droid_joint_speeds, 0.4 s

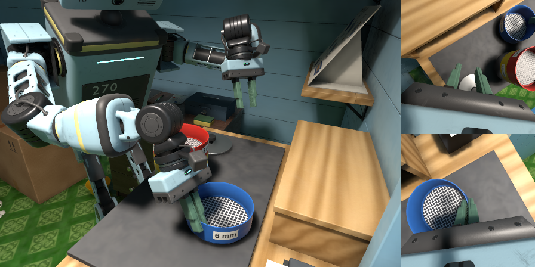R joints 104 16 -63 57 -128 76 27, 750 -147 60, 48 6 -88, 16 -99 1, 4. L joints 107 34 -55 101 -112 101 37, 588 167 186, 39 -14 -91, -33 -94 0, 32. Torso joints 385. Camera 1018 -389 437, -67 59 -45, 66 75 3

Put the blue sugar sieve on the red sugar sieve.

[0.27, 0.04, 0.09, 0.14, 0.16, 0.33, -0.03, 1.00, 0.00, 0.00, 0.00, 0.00, 0.00, 0.00, 0.00, 0.71, 0.000]
